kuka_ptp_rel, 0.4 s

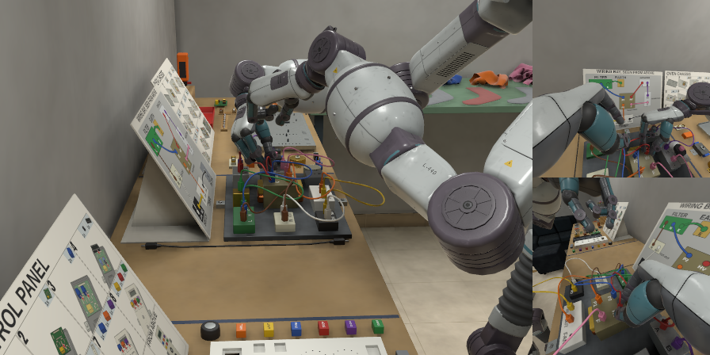R joints 34 42 -19 85 92 -88 -27, 588 -291 100, -46 31 -83, 60 80 -4, 0, tips 21 44 153, 24 70 155, 9 55 79. L joints 51 23 -57 118 26 -71 85, 590 -168 248, 1 -64 -77, -100 0 -1, 11, tips 22 -36 153, 24 -80 155, 9 -54 93. Torso joints 560. Base. Camera 658 1147 582, -4 -94 -34, -100 5 0

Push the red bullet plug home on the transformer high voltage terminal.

R: PTP_REL {A1 0.01, A2 -0.02, A3 -0.36, A4 0.14, A5 -0.74, A6 0.30, A7 0.04}
R: GRIP(0.5)
L: PTP_REL {A1 0.02, A2 -0.01, A3 0.01, A4 -0.06, A5 0.04, A6 0.03, A7 -0.03}
L: GRIP(10.9)
